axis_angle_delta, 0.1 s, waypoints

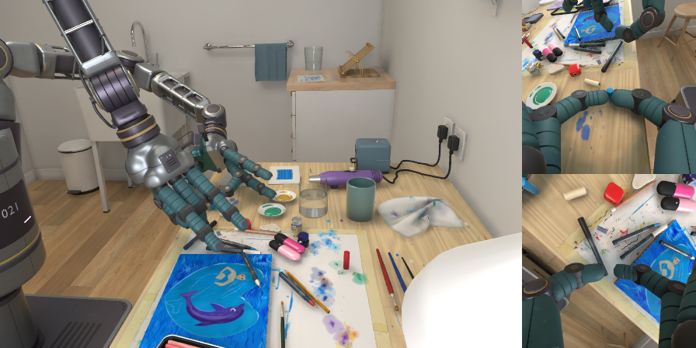R 694 -81 48, 34 6 -94, 72 -66 22, 15, tips 0 -23 207, 37 159 211, 0 20 211, -37 163 207. L 694 100 31, 15 -89 -43, -98 -8 -18, 4, tips 0 19 208, 37 -164 207, 0 -13 210, -37 -159 211. Camera 971 -868 514, -13 91 -38, 99 12 -4

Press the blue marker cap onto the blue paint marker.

right position: 1.8 0.4 -0.1; rotation: 0.00 -0.01 -1.00 18.7; gripper: 1.4; thumb: 0.0 0.1 0.0; index: 0.0 0.5 -0.5; middle: 0.0 0.0 0.0
left position: 0.0 0.0 0.3; rotation: -0.40 0.32 0.86 0.8; gripper: 0.0; thumb: 0.0 -0.2 -0.2; index: 0.0 0.2 0.1; middle: 0.0 0.4 -0.2; ring: 0.0 -0.3 -0.3
